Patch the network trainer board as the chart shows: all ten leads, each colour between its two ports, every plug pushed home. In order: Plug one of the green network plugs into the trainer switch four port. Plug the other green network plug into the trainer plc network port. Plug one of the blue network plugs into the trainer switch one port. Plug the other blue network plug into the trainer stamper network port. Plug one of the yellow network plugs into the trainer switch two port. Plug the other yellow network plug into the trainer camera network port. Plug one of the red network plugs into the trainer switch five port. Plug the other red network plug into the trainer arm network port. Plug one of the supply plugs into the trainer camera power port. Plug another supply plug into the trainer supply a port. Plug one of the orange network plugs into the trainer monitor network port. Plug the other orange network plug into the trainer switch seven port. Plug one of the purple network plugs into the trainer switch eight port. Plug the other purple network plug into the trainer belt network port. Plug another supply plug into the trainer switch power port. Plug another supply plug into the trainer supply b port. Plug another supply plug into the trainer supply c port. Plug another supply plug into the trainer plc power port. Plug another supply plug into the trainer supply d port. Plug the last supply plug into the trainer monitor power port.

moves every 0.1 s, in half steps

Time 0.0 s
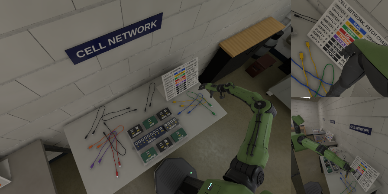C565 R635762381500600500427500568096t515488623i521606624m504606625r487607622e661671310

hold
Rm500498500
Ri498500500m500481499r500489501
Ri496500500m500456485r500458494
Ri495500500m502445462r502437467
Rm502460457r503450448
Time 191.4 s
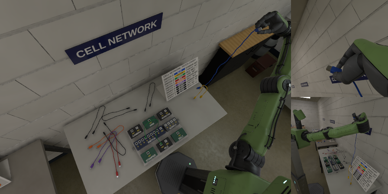C565 R627602379412517455454443568003t517533624i516558625m507545562r490544555e651634325

hold
hold
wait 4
Rt500514496m500500501r500499501
hold
hold
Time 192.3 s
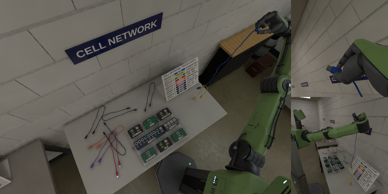C565 R627602379412517455454443568003t516533624i516558625m507545563r490543556e651634325

hold
hold
hold
hold
hold
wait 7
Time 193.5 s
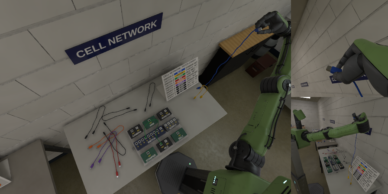C565 R627602379412517455454443568003t516533624i516558625m507545563r490543556e651634325

hold
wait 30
Rt502515495
hold
hold
hold
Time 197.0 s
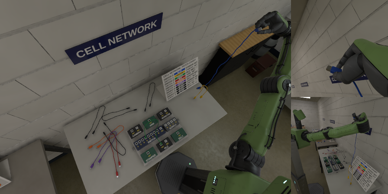C565 R627602379412517455454443568003t517533624i516558625m507545563r490543556e651634325

hold
hold
hold
hold
hold
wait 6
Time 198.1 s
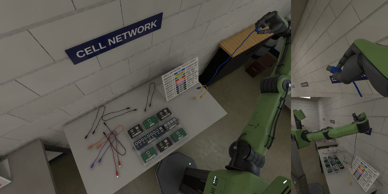C565 R627602379412517455454443568003t517533624i516558625m507545563r490543556e651634325

hold
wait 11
Rt500514495
hold
hold
hold
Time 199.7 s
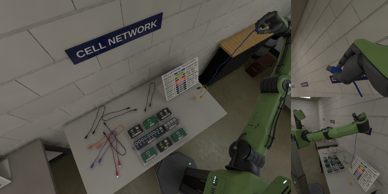C565 R627602379412517455454443568003t516533624i516558625m507545563r490543556e651634325

hold
hold
hold
hold
hold
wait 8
